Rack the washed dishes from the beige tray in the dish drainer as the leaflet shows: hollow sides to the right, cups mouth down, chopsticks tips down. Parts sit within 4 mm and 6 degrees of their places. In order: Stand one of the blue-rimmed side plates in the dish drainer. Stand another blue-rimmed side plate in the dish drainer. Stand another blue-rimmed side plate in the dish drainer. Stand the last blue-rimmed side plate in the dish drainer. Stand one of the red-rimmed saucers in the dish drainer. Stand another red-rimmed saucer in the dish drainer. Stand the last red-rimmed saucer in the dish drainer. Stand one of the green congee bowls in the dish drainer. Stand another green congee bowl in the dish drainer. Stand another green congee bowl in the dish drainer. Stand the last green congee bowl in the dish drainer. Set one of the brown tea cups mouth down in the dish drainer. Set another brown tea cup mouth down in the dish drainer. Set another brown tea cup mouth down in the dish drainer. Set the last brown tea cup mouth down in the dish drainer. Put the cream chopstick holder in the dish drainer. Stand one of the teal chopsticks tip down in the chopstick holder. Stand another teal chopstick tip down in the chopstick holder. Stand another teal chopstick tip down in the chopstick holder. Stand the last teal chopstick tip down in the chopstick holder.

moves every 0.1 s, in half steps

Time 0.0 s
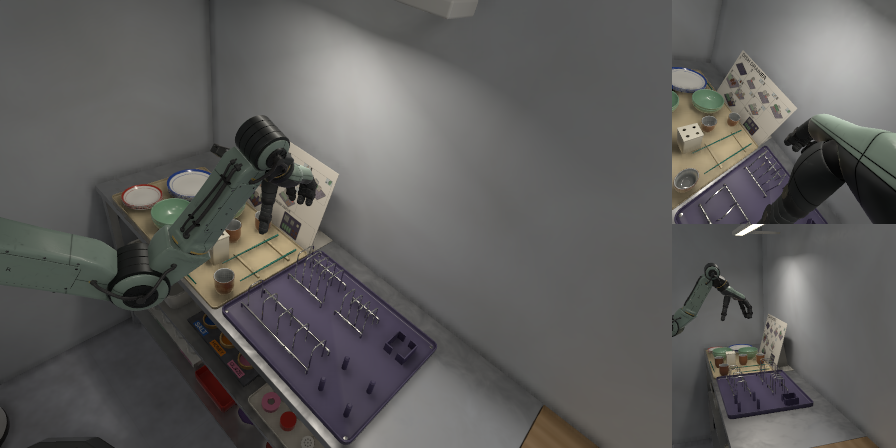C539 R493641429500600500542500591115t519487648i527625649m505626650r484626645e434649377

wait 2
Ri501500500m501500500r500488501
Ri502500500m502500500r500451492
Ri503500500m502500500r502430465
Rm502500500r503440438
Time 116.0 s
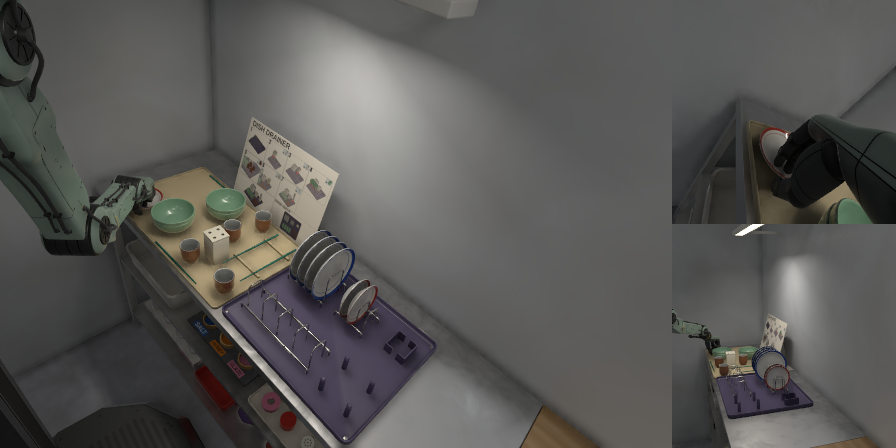C539 R373726517495597522479477595014t520539648i530572650m508573650r487548579e398644398

Rt500503500i500495500m500495500
Rt500503500i500497500m500495500
Rt500501501i500501500m500500499
Rt500504499i500497499m500498499
Rt501509497i499494498m499495497r500500497
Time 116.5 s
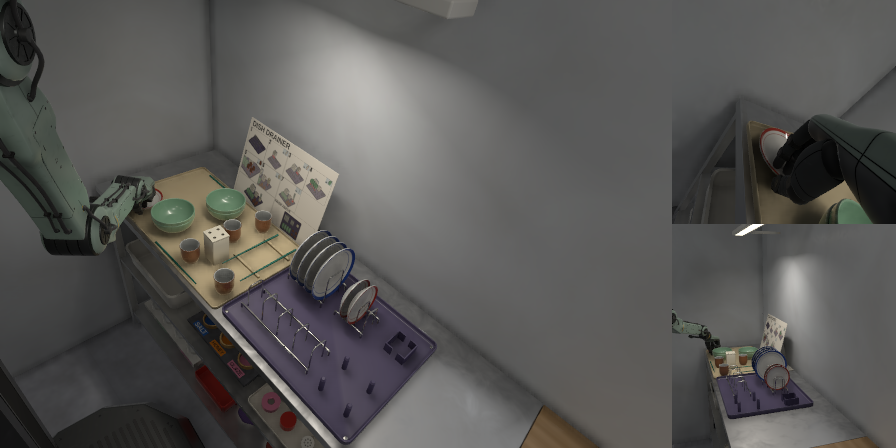C539 R373726517495597522479477595008t520542649i531569650m509570650r487548579e398644398

Rt501513495i499492497m499492497r500500496
Rm499493497
Rt501513496i499493498m499493497r500500497
Rr500500497
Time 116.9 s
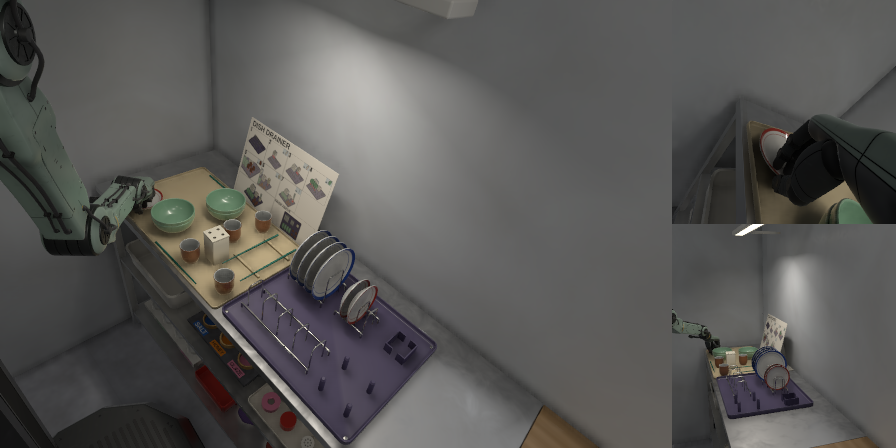C539 R373726517495597523479477595006t519542648i531567650m508568650r487549575e398645398

Rr500500497
R500500500498500499500m500493497r500501497
R499498502r500501497
R501496503
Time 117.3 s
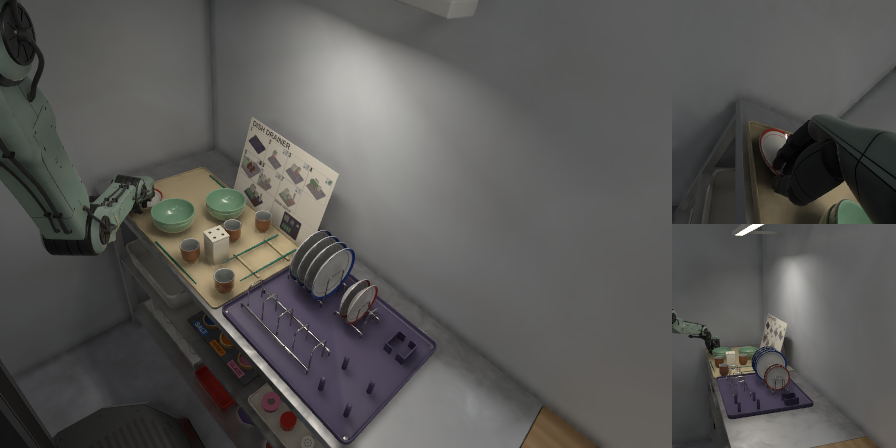C539 R373726517495597522479477595006t520542648i531567650m508568650r487550571e398644398

R501494503r500501497
R499492502
R499490502
R499484502r500502499
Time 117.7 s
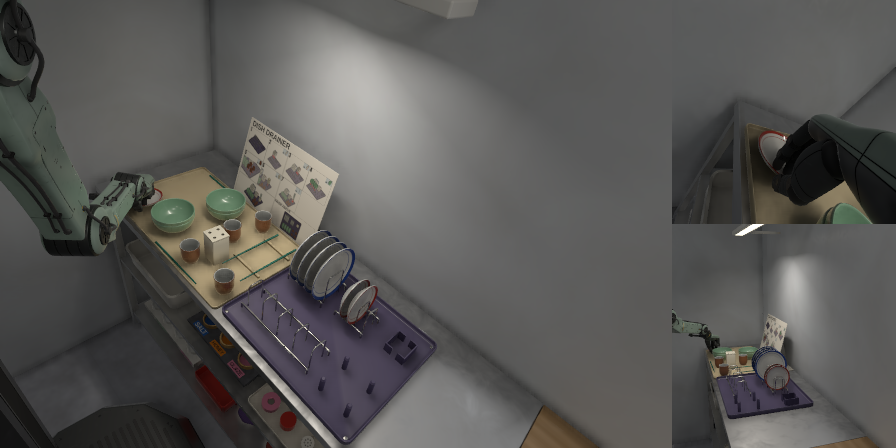C539 R373724518495597522479477595005t520543648i531567650m508568650r487550568e398645398

R501470498
R501456494
R501442498494500499500
R499436506490500498500
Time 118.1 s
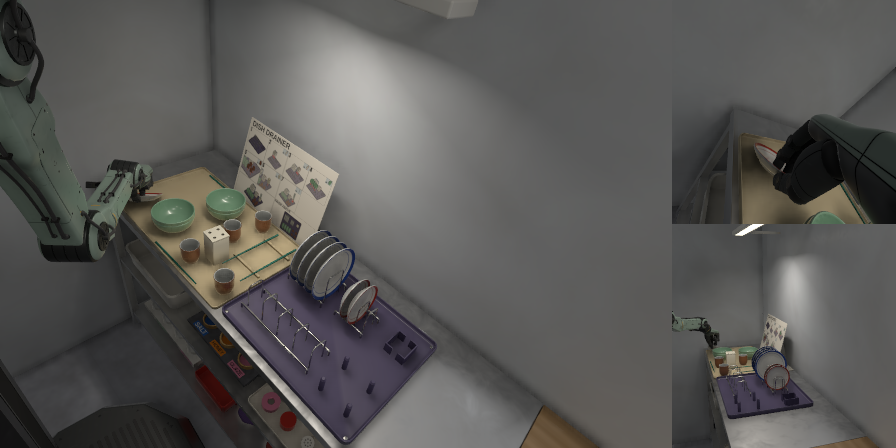C539 R373713517496598520479480596000t520547647i531566649m508566649r487552568e399645395

R496436522482500496500i499494498
R493442530474500494500
R491446533468500494500
R493450530466500493500
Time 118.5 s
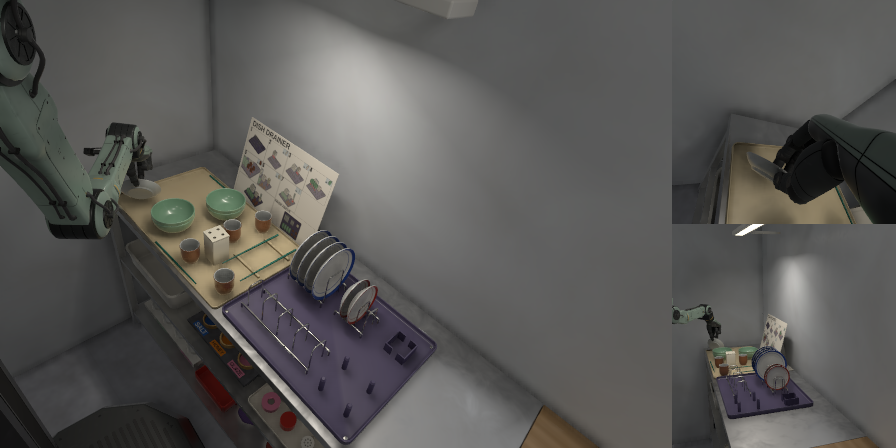C539 R371701523500600500479500598000t520547647i531565650m508566649r487552568e396642407

R498452523466500493500
R506452516466502493500
R531454510473508496500
R557460505479516501500
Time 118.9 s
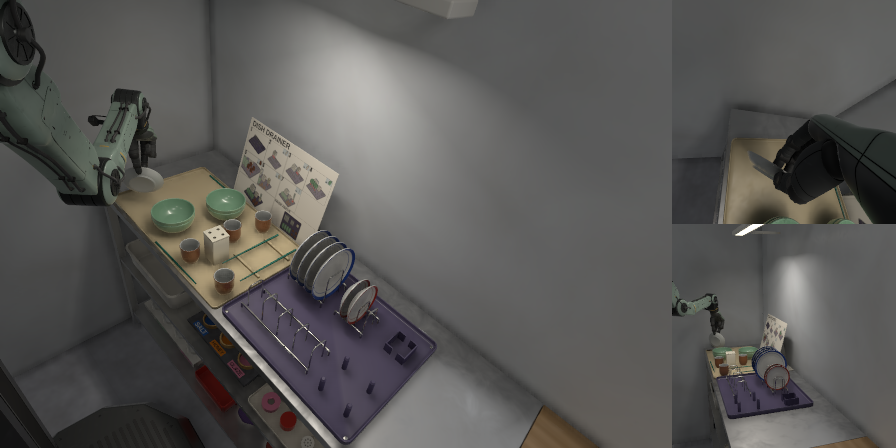C539 R376691524503597477484523596000t520547647i531565649m508566649r487552568e395634423

R583466497489522506500
R598468493495526506500
R603472488497530505500
R603470488497530505500
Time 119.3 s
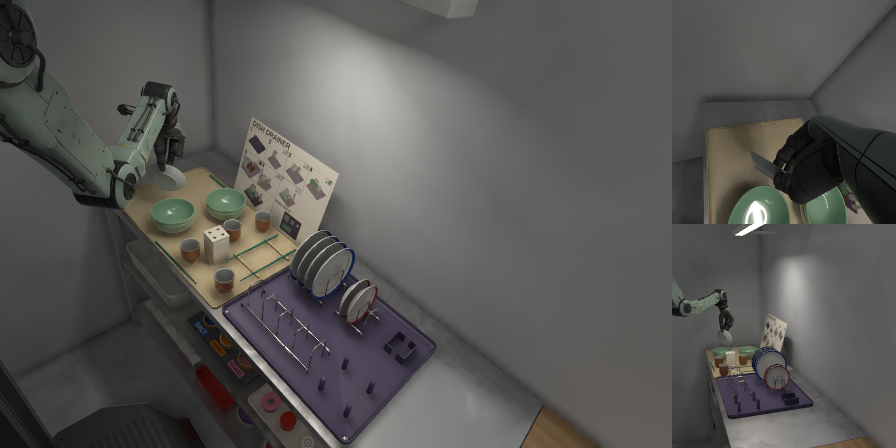C539 R397684522492596474503526596000t520547647i531565649m508566649r487552568e402634424

R600470485497528505500
R599468482497528505500
R600466480497528505500
R600466478499528506500
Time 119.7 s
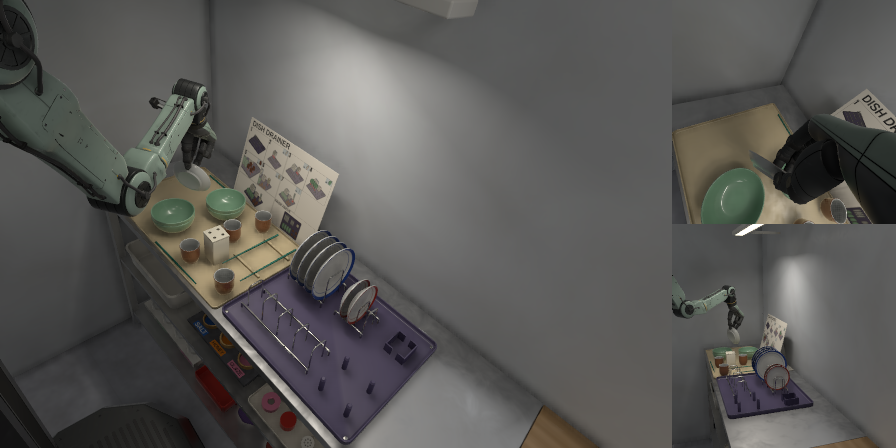C539 R419677519482595476522528593000t520547647i531565649m508566649r487552568e410635421

R599464478499530506500
R596464474497530505500
R594464473497528505500
R595464471497528507500
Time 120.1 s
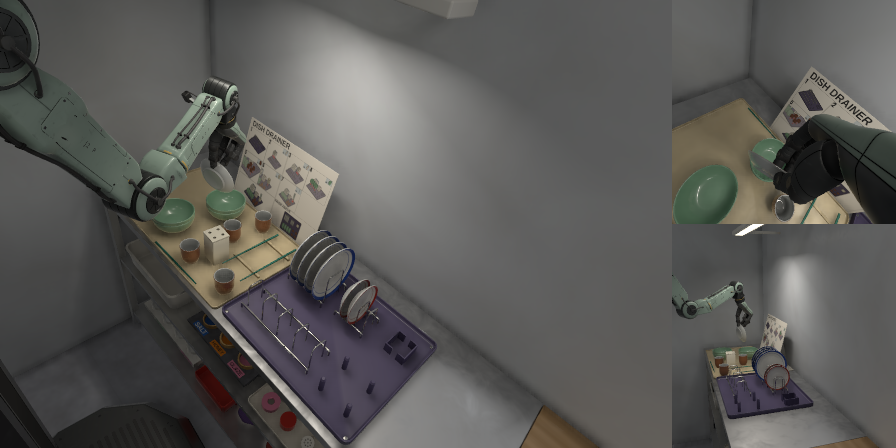C539 R440669513471594480541531586000t520547647i531565649m508566649r487552568e419634420

R596464470497528507500
R595464467497530505500
R592466463497530505500
R593466462497530505500i498493498m499495498
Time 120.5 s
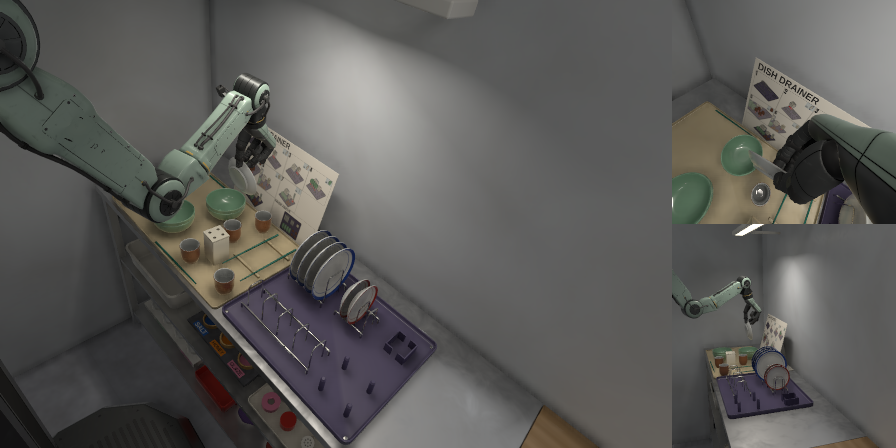C539 R461661505462592487558535573000t520547647i531565650m508566649r487552568e428633419

R592466459497530505500
R590466458497530507500
R589468455498530508500
R591470452498530508500
